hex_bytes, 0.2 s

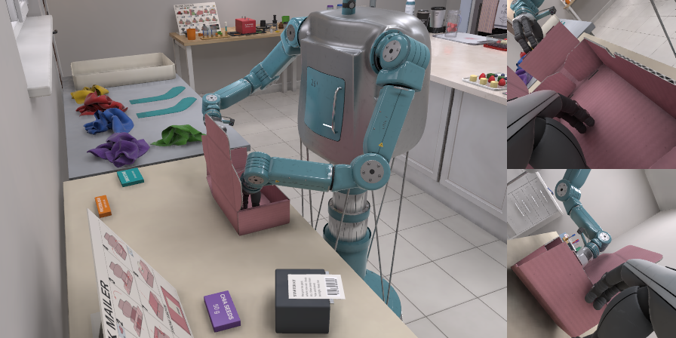R -143 620 1396, -10 81 -57, 32 -52 -79, 49, tips 15 15 125, 21 79 126, 4 79 125. L -35 702 1143, -2 100 0, 39 1 -92, 78, tips 14 0 124, 21 -93 125, 4 -93 125. Base. Camera 718, -1 44 90, 100 3 0

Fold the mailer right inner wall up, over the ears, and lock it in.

8409D08B479A734828AF78078BC7E08007907E77FF7C17F380080080080080080035A800800800800800800800800800800800800
